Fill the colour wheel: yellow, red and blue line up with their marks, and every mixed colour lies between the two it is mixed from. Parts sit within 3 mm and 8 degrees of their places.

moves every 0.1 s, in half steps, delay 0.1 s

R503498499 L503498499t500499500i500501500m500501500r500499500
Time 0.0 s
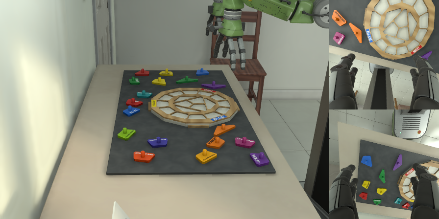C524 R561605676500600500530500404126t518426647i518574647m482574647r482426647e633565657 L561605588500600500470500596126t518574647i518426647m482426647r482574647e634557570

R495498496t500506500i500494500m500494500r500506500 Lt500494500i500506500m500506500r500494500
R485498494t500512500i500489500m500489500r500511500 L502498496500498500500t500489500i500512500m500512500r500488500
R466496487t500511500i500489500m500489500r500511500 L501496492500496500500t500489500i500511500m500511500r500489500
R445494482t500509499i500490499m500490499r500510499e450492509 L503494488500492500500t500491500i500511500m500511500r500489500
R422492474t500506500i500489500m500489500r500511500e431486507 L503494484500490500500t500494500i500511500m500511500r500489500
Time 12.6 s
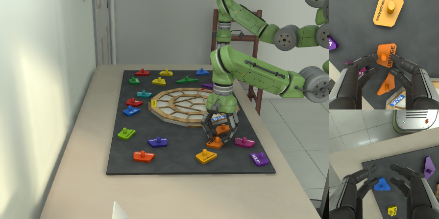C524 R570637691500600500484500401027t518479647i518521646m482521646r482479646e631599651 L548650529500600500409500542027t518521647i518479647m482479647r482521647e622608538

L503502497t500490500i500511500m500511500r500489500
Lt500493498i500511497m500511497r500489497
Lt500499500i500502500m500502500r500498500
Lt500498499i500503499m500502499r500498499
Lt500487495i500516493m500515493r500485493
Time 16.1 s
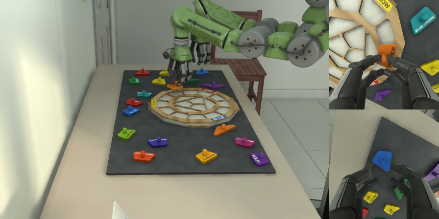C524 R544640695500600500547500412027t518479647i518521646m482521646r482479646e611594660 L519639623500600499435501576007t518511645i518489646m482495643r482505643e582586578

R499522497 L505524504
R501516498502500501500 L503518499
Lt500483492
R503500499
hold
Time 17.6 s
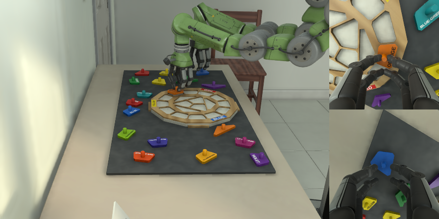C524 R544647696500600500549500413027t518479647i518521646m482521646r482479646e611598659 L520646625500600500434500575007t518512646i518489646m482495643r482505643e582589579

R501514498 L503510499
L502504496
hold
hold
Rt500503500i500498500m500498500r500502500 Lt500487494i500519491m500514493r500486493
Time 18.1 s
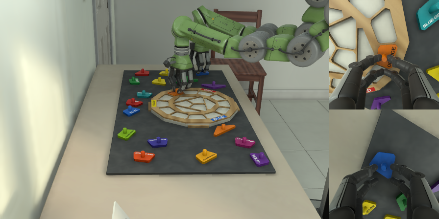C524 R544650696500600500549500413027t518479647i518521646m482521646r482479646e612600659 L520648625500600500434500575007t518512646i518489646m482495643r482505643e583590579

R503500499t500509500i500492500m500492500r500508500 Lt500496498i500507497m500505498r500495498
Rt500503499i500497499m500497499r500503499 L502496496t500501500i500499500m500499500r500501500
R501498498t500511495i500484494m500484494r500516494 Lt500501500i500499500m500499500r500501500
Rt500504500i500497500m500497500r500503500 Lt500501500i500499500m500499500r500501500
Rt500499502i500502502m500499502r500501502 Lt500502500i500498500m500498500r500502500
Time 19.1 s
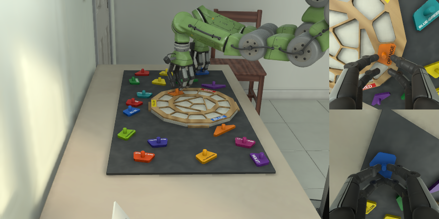C524 R544649696500600500549500413007t518489646i518512645m482505643r482495643e612600659 L520643625500600500434500575025t518521646i518480646m482482646r482518646e582588579

R502458477500490500500t500524487i500467480m500474483r500526483 L497468481500488500500r500503501
R500454456500482500500t500522488i500468481m500475485r500525485 L494480464500478500500
R498456436500474500500t500521489i500469483m500476486r500524486 L490492449500468500500m500499500
R496464415500468500500i500470483m500477486r500523486 L484498427500458500500
R496472395500464500500t500520490m500477487r500522487 L480498412500452500500
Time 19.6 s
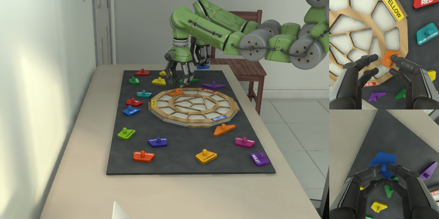C524 R544639685500600500562500421007t518489645i518512645m482505643r482495643e612595656 L518638616500600500421500561027t518521646i518479646m482479646r482521647e582588576

R494482379500462500500i500471484m500478487 L477500398500450500500
R493492372500462500500m500479488r500521488 L476498391500450500500
R492498370498462499500t500519490i500472485 L474498386500450500500
R494500370498464499500 L474498386500452500500
R494500370498462499500e499490458 L472500385498452499500e492506473
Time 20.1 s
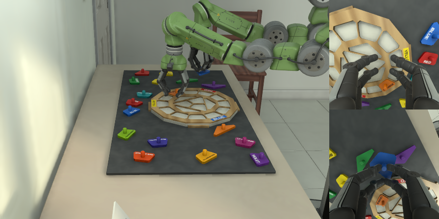C524 R542636653500600501585501447007t518489646i518512645m482505643r482495643e616594643 L511638588500600501402499519027t518521646i518478646m482479646r482521647e582592562

R494498370500462500500t500519491i500473486m500480489r500520489 L474500386498450499500e482508451
R493498372500462500500 L474498386500450500500e482504451
R495500373498462499500 L475498384500450500500
R495498373497462501500t500518491i500474486m500481489r500519489 L473496383499450502500
R494498375497464501500t500517491i500475487m500482490r500518490 L475498384498452499500
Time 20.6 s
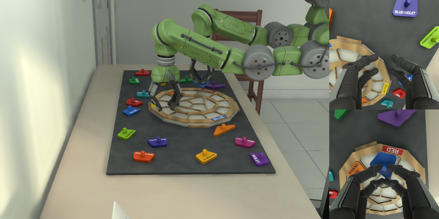C524 R540636618500600501598500480007t518489646i518512645m482505643r482495643e614593632 L503638557500600501404500472027t518521646i518478646m482479646r482521647e578594549

R495500382498464499500t500517492i500476488 L478498392498452499500
R497502394498462499500t500516492m500483491r500517491 L478498401499452502500
R499510414497466501500 L482504418499456502500
R499516434499472502500 L487508435498462499500
R501524459499480502500 L494516458498472499500
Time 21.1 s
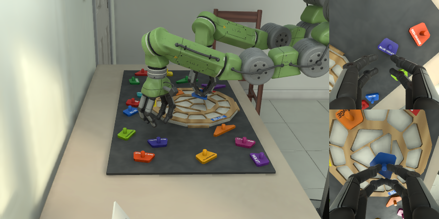C524 R538638590501600501599499513007t518489646i518512646m482505643r482495643e609591619 L497639531500600501424500435027t518521646i518478646m482479646r482521647e573593536

R502528477497486501500i500477488m500484491r500516491 L497522477499484502500
R501526492 L500522491499492502500
R503516499 L501516498
R502506501
hold
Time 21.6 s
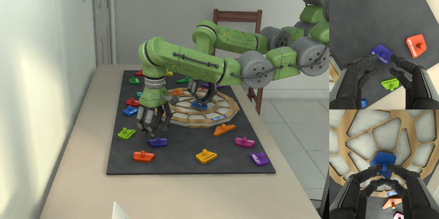C524 R538644585500600500598500521007t518489646i518512645m482505643r482495643e608594616 L496644526500600500432500426027t518521646i518478646m482479646r482521647e572595533

L504498502
R503500503
hold
hold
R503498503 L503498503
R502498505 L504498506
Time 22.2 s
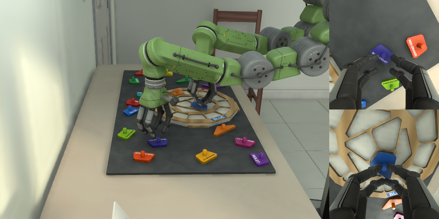C524 R538644585500600500598500521007t518489646i518512645m482505643r482495643e608594617 L496644526500600500432500427027t518521646i518478646m482479646r482521647e572595533

R502498505
hold
hold
hold
R501502503500494500500 L503508503
R498504504500488500500 L503518503
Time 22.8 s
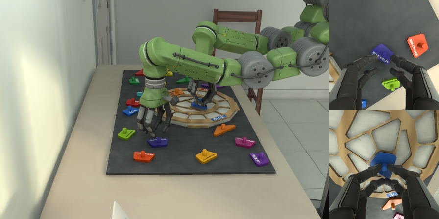C524 R538644585500600500598500521007t518489646i518512645m482505643r482495643e608594617 L496645526500600500432500427027t518521646i518478646m482479646r482521647e572595534

R500504504 L501514503
L501504503
hold
hold
R502498501
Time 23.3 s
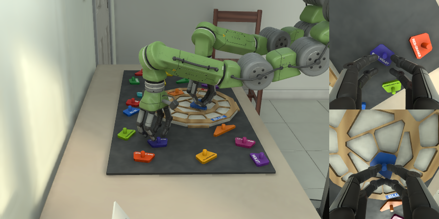C524 R538645586500600500596500526007t518489646i518512645m482505643r482495643e608594617 L496648527500600500432500427027t518521646i518478646m482479646r482521647e572596534

hold
R502500501 L503500499
R503504499500498500500 L504504500
R503506499 L504506502
R502508501 L504510502
R501508503 L502506501
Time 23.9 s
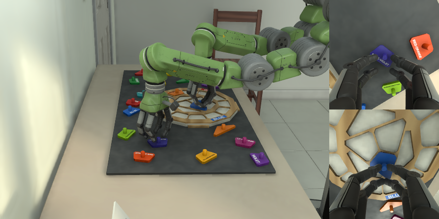C524 R538646585500600500596500527007t518489646i518512645m482505643r482495643e607595617 L496649527500600500432500427027t518521646i518478646m482479646r482521647e573597534

L502502501
R504500502
hold
L504498502
hold
Rt500512495i500482492m500487494r500513494 Lt500498501i500502501m500502501r500497500
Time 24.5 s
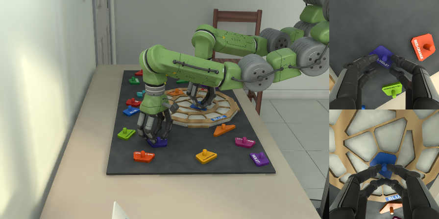C524 R538647585500600500596500527007t518489646i518512645m482505643r482495643e608595617 L496650527500600500432500427027t518521646i518478646m482479646r482521647e573598534

R502498501t500504498i500493498m500495498r500505498 L501498503t500493501i500508501m500507501r500491500
Rt500499500i500501500m500501500r500499500 L501500503t500496500i500503500m500502500r500498499
Rt500499500i500501500 Lt500491497i500513496m500513496r500487496
Rt500499500i500501500m500501500r500499500 Lt500497500i500503500m500503500r500497500
Rt500498500i500502500m500502500r500498500 Lt500497501i500504501m500504501r500498501
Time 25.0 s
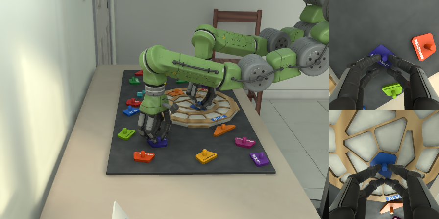C524 R538647585500600500596500527011t518487646i518514646m482507644r482493644e607595617 L496650527500600500432500427011t518514646i518487645m482487645r482512645e573598534

R504496502t500494500i500506500m500507501r500493501 Lt500497499i500506498m500504499r500497499
R504488502t500493500i500508500m500511502r500490502 Lt500486493i500521489m500520490r500481490
R501478503t500494500i500505500m500510502r500490502 Lt500478487i500532480m500530481r500470482
R501472503m500507501r500492501 L504490502t500479488i500529482m500523485r500477486
R501466503m500504501r500495501 L503482503500502500500t500477488i500532481m500525485r500475485
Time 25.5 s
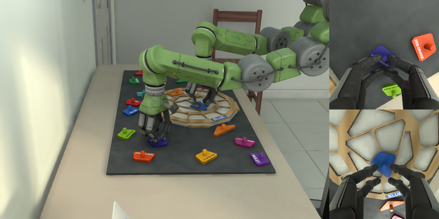C524 R538644585500600500596500527026t518479646i518521646m482518646r482483646e607594617 L496650527500600500432500427007t518512645i518489645m482495643r482505642e573598534

R501468507499504502500m500503501 L501468507500506500500t500476487i500534479m500527483r500473483
R501472513500512500500 L500456515500514500500i500535478m500528482r500472482
R498484525500522500500 L499452528500528500500r500473483
R494492539500530500500 L497456540500540500500i500534479m500527482
R492500553500538500500e497500521 L498464554500550500500m500527483e493486512
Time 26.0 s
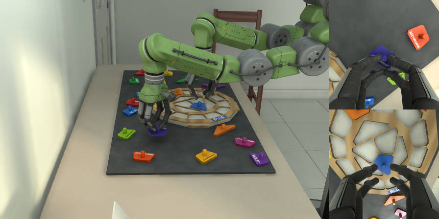C524 R537638589500600500599500516027t518479646i518521646m482521647r482479646e607591618 L495641531500600500422500438006t518511645i518489645m482495643r482505642e572594535

R489500565500546500500 L503472563500556500500
R487498575500548500500 L511482570500560500500r500474484
R488498582500546500500 L521490572500560500500
R489498585500546500500 L529496572500560500500t500477488i500533480m500526484
R489498585500546500500 L539496570500560500500
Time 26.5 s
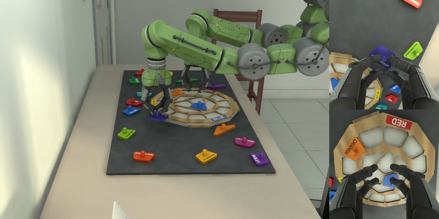C524 R533638608500600500597500474027t518479646i518521646m482521647r482479646e607592625 L497636548500600500401500486006t518511645i518489645m482495643r482505643e572591543

R489498585500548500500 L550498566500560500500
R488500587502548501500 L559498563500560500500i500532481r500475485
R488498587502546501500 L569498561500560500500
R488498587500546500500 L579498559500560500500
R488498587500546500500 L590500555501560498500t500478489m500525485r500476486
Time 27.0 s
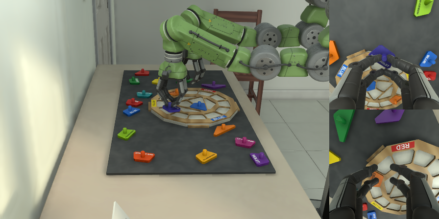C524 R529638631500600500576500436027t518479646i518521646m482521647r482479646e605594634 L512636565499600500409499541006t518511645i518489645m482495643r482505643e584594550

R490500587502546501500 L597500552499560497500t500479489i500531482
R490498587502546501500 L607500549499560497500m500524485
R491498586502548501500 L617500547501560498500i500530483m500524486r500477486
R493498580502546501500 L617502541501560498500
R494498574502546501500e490498517 L614504535499558497500t500480490i500529484m500523487r500478487e580510487
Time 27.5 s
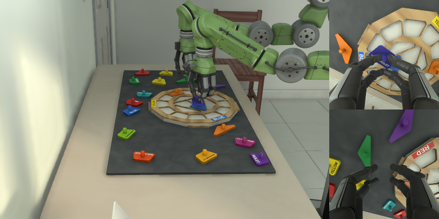C524 R526638654500600500542500409027t518479646i518521646m482521647r482479646e601594643 L540636579499600500444499583007t518511645i518489645m482495643r482505643e606597552

R494502563502542501500e493494516 L598512526499554497500e565520487
R496508549500536500500 L579520519501546498500m500522487
R497516531500524500500 L556526512501532498500r500479487
R498524519499516502500 L534530506499520497500t500481490i500528485r500479488
R499524508 L517528501499510497500
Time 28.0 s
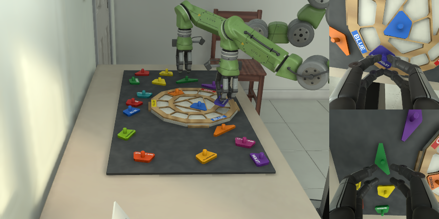C524 R524641668500600500511500401027t518479646i518521646m482521647r482479646e598594650 L561640585499600500482500598007t518511645i518489645m482495644r482505643e624602548

R501518503502502501500 L507520499
hold
hold
L503500499
hold
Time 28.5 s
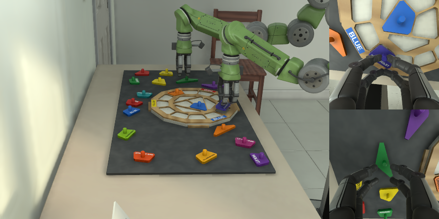C524 R524644669500600500509500400027t518479646i518521646m482521647r482479646e598596650 L562644585500600500485500599007t518511645i518489645m482495644r482505643e625604547

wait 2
R502498496 L501500498
hold
R502498496
L501498498
hold
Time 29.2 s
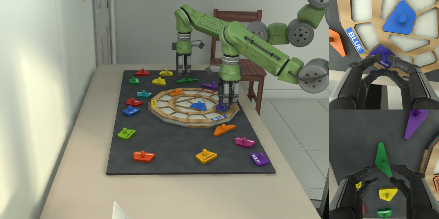C524 R524644668500600500509500400027t518479646i518521646m482521647r482479646e598596650 L562644585500600500485500599007t518511645i518489645m482495644r482505643e625604547

hold
R503508499 L501506498500504500500
R503516499 L502512496500506500500
R503524499 L503514499
R502522501 L503514499
R502514501 L503510499
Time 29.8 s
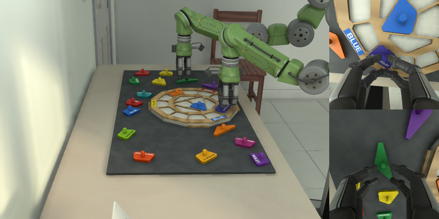C524 R524648668500600500509500400027t518479646i518521646m482521647r482479646e598598650 L562646585500600500488500599007t518511645i518489645m482495644r482505643e625605547

R501504498
hold
R503498499
Rt500502500i500498500m500497500r500502500 Lt500485493i500522489m500517491r500484491
Rt500507500i500493500m500491500r500508500 Lt500495498i500508497m500506497r500494497
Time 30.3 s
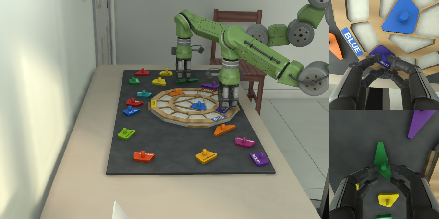C524 R524650668500600500509500400027t518479646i518521646m482521647r482479646e598599650 L562648585500600500487500599007t518511645i518489645m482495644r482505643e625606547

R502500501t500510500i500490500m500495500r500510500 L501498498t500501500i500499500m500499500r500501500
Rt500504500i500496500m500494500r500505500 Lt500501500i500499500m500499500r500501500
Rt500504500i500496500m500495500r500504500 Lt500501500i500499500m500499500r500501500
Rt500504498i500493497m500491497r500508497 Lt500502500i500498500m500498500r500502500
Rt500515493i500478490m500478489r500522489 L503496499t500506500i500494500m500493501r500507501
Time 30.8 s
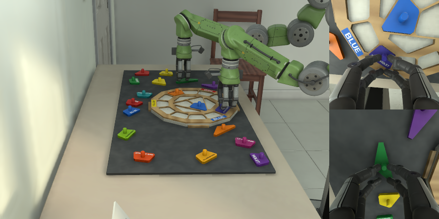C524 R524650668500600500509500400011t518487646i518514647m482512647r482488647e598599650 L562648585500600500487500599012t518514646i518486646m482492644r482507644e625606547

Rt500523487i500467480m500469480r500531480 L502488501t500508500i500493500m500489501r500511502
Rt500521488i500469482m500475484r500525484 L502480501t500505500m500490501r500511502
R503492499t500521489i500470483m500476486r500524486 L501472498m500493502
R503482497m500476486r500524486 L502468496m500496501r500504501
R502468490500494500500t500522489i500469482m500475485r500525485 L494468493500498500500t500500501i500499501r500503501
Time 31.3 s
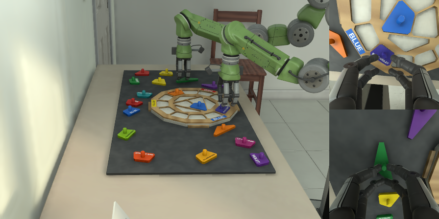C524 R524649668500600500509500400007t518489645i518512645m482505643r482495643e598599650 L562643585500600500487500599026t518521646i518480646m482480646r482519646e625604547

R501458483500484500500t500521489 L481470487500494500500
R501456468500472500500 L464482478500488500500
R501458452500460500500t500520490i500470484m500476486r500523486 L445494467500482500500
R502464435500448500500i500471484m500477486 L424500454500476500500
R502472422500440500500m500477487r500522487 L410498441501474503500
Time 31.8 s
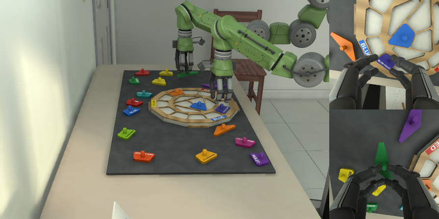C524 R524639660499600500533501406007t518489645i518512645m482505643r482495643e599594648 L552638579501600500477500597027t518521647i518479647m482479646r482521647e620600548

R502484411499438497500t500519490m500478487 L404498431501474503500
R502492407500438500500t500519491i500472485r500521488 L400498425499474502500
R504498406500438500500 L401498421499472502500
R506500407498438499500t500518491i500473485m500479488 L407498419499472502500
R506498407498440499500i500473486r500520489 L416498419499472502500
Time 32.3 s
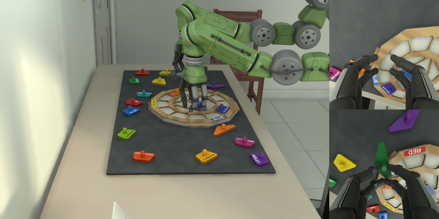C524 R524636636500600500579501439007t518489646i518512645m482505643r482495643e600591638 L526638560501600500453500589027t518521647i518479647m482479646r482521647e600597547

R506498407500440500500t500517491i500474487m500480489r500519489 L420498419498472504500
R507498409500438500500t500517492i500475488m500481490r500519490 L425498417498472504500
R508498412500438500500r500518490 L432498417500474504500
R508498412498438499500t500516492m500482490 L439498416499474502500
R507498414497438501500i500476488r500517491 L444496414499472502500
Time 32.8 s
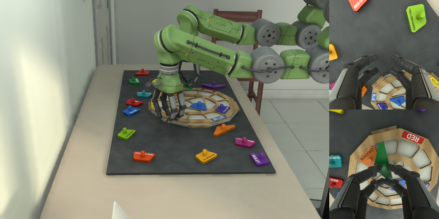C524 R526636612500600501600500492007t518489646i518512646m482506644r482495643e601589628 L505638538501600501433500574027t518521647i518479647m482479646r482521647e582593540

R507498414497438501500t500515493i500477488m500483491 L451496413498472504500
R508498416500440500500i500477489r500516491 L457498415498472504500
R508500423500440500500 L464498418499474502500
R508504433500440500500i500478489m500484492r500516492 L472498424499474502500
R506508446497444501500 L481502439499476502500
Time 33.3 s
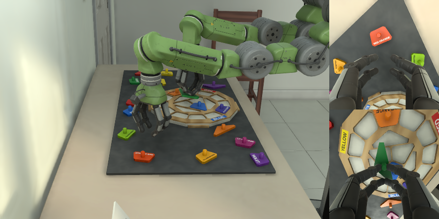C524 R527636589500600501588500548007t518489646i518512646m482506644r482495643e599585617 L493638515501600501417501555027t518521647i518479647m482479646r482521647e569586529

R507514459497452501500r500515492 L487508455499478502500
R505524474497466501500t500514493i500479490m500485492 L493516471498484504500
R504528486500480500500 L497524481498492504500
R504524495500492500500 L501522494499496502500
R503516499 L503516499
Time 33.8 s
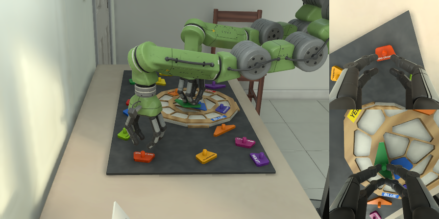C524 R528642581500600500567499574007t518489646i518512646m482506644r482495644e598586613 L490643505500600500409500542027t518521647i518479647m482479646r482521647e566584523

R502508501
R503502503499500502500
L504498502
hold
hold
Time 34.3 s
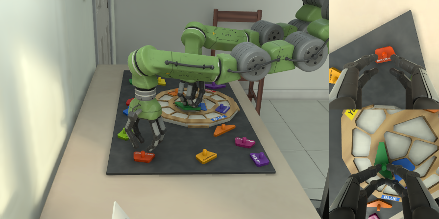C524 R528644581500600500567500574007t518489646i518512646m482506644r482495644e599587613 L490645505500600500409500542027t518521647i518479647m482479646r482521647e566585523

hold
L503496503
R503498503 L505496504
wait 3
R503502503500496500500 L503504503
R503508503500494500500 L504514506
